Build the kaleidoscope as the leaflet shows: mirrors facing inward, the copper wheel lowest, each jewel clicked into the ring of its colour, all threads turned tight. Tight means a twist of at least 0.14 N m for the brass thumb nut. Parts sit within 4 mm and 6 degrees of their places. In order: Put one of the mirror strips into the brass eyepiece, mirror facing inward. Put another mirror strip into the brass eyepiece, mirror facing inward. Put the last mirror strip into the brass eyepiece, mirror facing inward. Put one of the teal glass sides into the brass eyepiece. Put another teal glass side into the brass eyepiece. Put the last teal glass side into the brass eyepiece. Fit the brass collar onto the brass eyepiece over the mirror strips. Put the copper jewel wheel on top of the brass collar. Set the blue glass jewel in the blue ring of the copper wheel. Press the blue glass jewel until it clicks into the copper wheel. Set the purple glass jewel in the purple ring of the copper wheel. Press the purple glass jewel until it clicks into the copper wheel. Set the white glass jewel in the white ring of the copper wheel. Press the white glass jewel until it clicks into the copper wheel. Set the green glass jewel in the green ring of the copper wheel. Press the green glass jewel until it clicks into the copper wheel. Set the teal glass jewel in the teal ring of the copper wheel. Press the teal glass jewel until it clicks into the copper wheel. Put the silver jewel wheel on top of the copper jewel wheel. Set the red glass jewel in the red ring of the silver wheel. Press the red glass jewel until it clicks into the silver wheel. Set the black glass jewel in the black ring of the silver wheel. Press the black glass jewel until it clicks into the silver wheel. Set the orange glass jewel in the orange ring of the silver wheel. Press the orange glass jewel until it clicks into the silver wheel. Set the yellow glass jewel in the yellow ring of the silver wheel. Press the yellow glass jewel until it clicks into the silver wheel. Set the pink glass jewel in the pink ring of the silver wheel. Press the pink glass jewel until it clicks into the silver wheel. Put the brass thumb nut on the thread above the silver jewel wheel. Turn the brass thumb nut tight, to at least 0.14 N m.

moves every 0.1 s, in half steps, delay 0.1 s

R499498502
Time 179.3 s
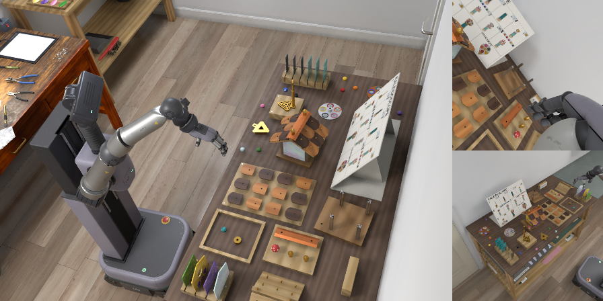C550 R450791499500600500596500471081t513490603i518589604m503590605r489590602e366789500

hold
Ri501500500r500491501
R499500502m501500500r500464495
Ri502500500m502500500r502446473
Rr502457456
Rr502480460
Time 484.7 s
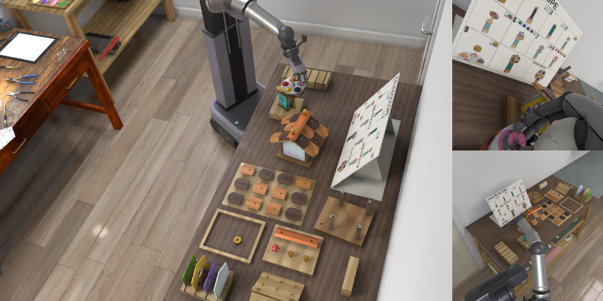C550 R534835615500600499539500408013t513526604i520551606m506552606r492535548e470776688

hold
R501502503
hold
hold
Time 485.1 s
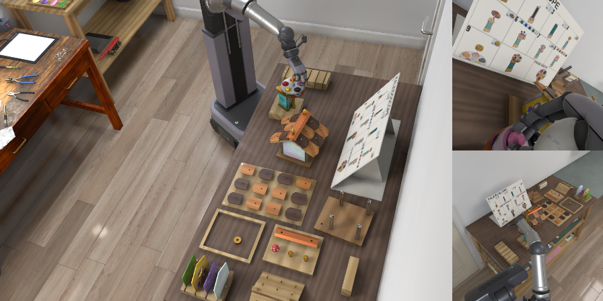C550 R534836616500600499539500408013t513526604i520551606m506552606r492535548e470776688

hold
R501500503t500505499i499497499m500497499
Rt500501500i500499500m500499500
Rt500499500i500502500m500502500
R499494502t500498500i500503500m500503500
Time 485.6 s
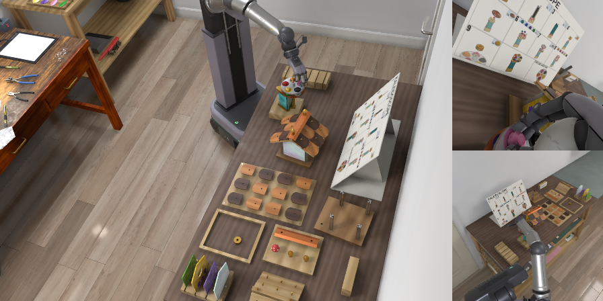C550 R534836616500600499539500408015t513525605i520551606m506553606r492535548e471776688

R499486502t500496500i500504500m500504500
R500478500t500493500i500509500m500506500r500499502
R505476493t500496500i500507500r500499504
R509480484i500504499r500499505
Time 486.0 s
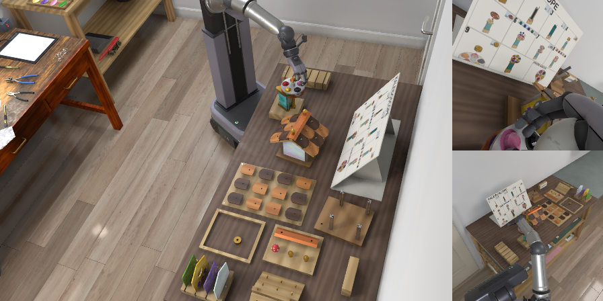C550 R534834615500600499539500408026t513520605i520558606m506558606r492535549e470775688

R511490479r500499505
R510498478
R506502485r500500502
Rm500499499r500500501
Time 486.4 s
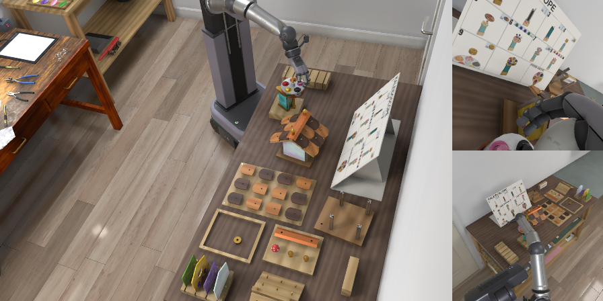C550 R536833611500600500539500408029t513519605i520560605m506560606r492534554e473781686

R502498501500500500500r500500501
hold
hold
hold
R501500503
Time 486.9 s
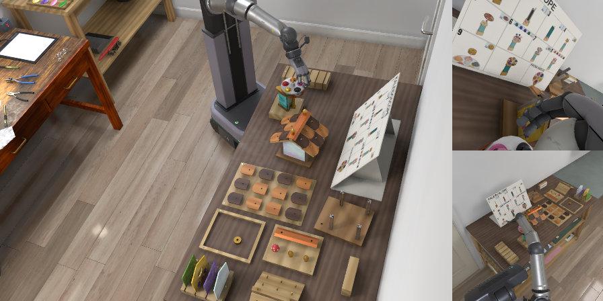C550 R536833611500600500539500408028t513519605i520560605m506559605r492534555e473781686

R501504503
R501508503
R501512503
R505516504
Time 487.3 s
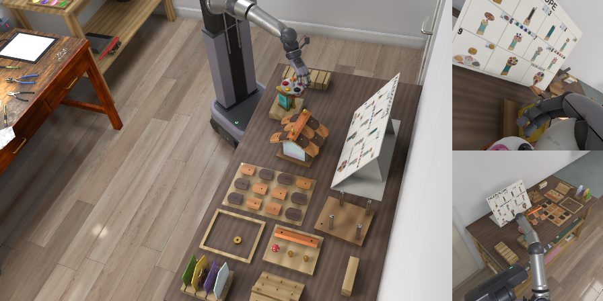C550 R536834611500600500539500408028t512519605i520560605m506559605r492534555e474782686

R507522505
R505528502
R504532500i499499500
R503532499t502498500
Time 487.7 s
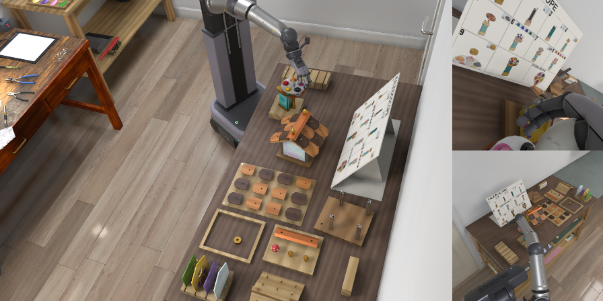C550 R537834612500600499539499408026t511521604i520560605m506559605r492534555e474782686

R503530499502500501500
hold
Rt503496501
Rt503495502
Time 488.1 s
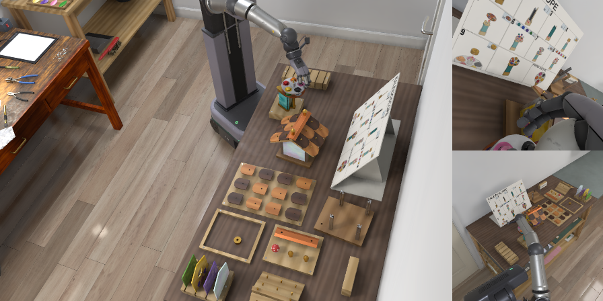C550 R537834612500600500539500408025t511521603i519559605m506559605r492534555e474782685

Rt503495502
R503516497t504490502i500504500m500505500
R503492497t504489502
R499464502t504488502
R494432513t503490501
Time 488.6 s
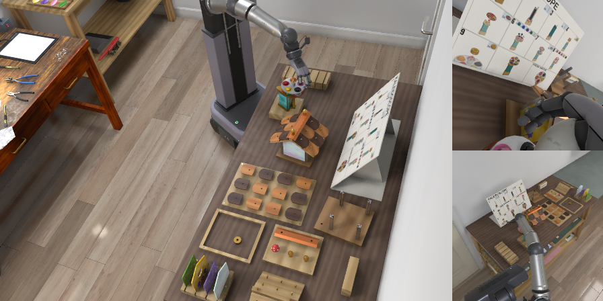C550 R537834611499600501539501408038t514513605i519563605m506564605r492534555e474782686

R486410527t500499500
R480412535t498504499
R480426535
R482442531t498504499
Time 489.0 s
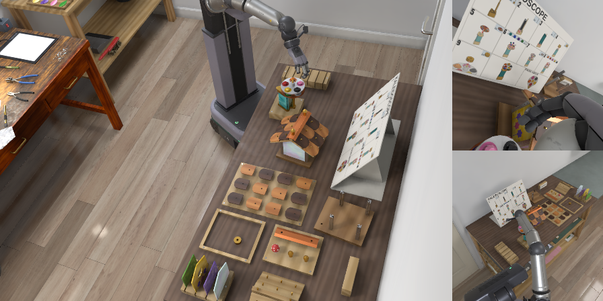C550 R534819616500600500539500408038t514513605i519563605m506564605r492534555e470773689

R487458525t499502500
hold
hold
hold
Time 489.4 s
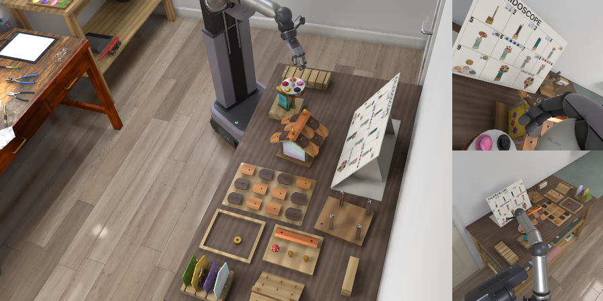C550 R532814619500600500539500408036t513515604i519563605m506564605r492534555e468769692

hold
B501499500
B503495500
B506490500
B510483500
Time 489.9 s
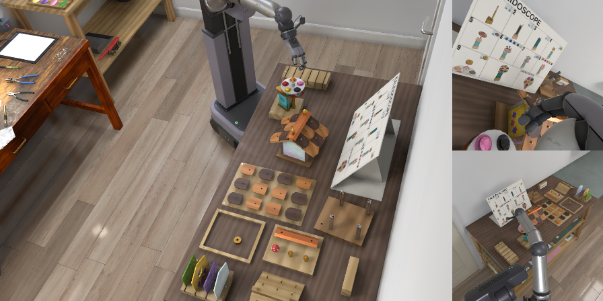C550 R532814618500600500539500408036t513515604i519563605m506564605r492534555e468769691

B514478500
B517472500
B520467500
B523462500
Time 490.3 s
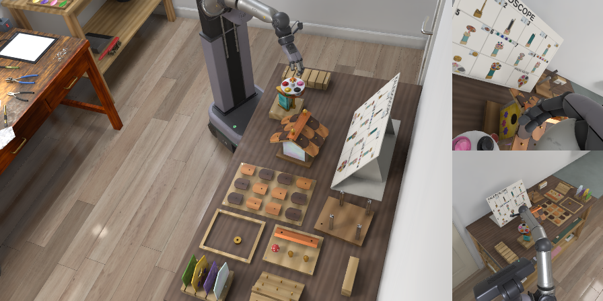C550 R529814608500600500539500408036t513515604i519563605m506564605r492534555e464769681

B525458500
B528454500
B530450501
B533447501
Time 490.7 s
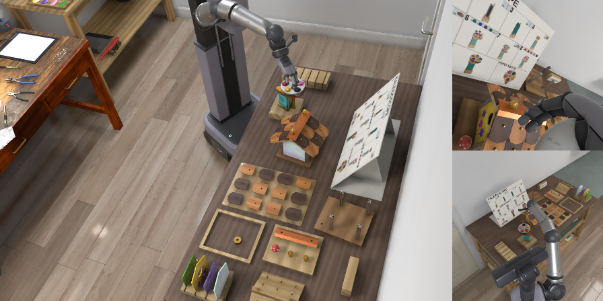C550 R520814587500600500539500408036t513515604i519563605m506564605r492534555e455769656

B534444500
B536441500
B537438500
B538437500
